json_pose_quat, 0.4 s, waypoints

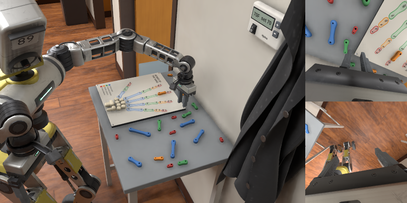R 265 -305 294, 0 0 -100, 0 -100 0, 110. L 538 389 59, -1 0 -100, -75 66 0, 26. Base. Camera 644 -665 910, -18 76 -63, 97 24 1
{"right": {"position": [0.265, -0.305, 0.294], "rotation": [0.000, 1.000, -0.001, 0.000], "gripper": 0.110}, "left": {"position": [0.538, 0.389, 0.059], "rotation": [0.003, 0.410, -0.912, -0.001], "gripper": 0.026}, "base": [0.000, 0.000, 0.000]}

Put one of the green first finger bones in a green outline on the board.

{"right": {"position": [0.264, -0.305, 0.295]}, "left": {"position": [0.566, 0.366, 0.046], "rotation": [0.001, 0.432, -0.902, -0.001]}}
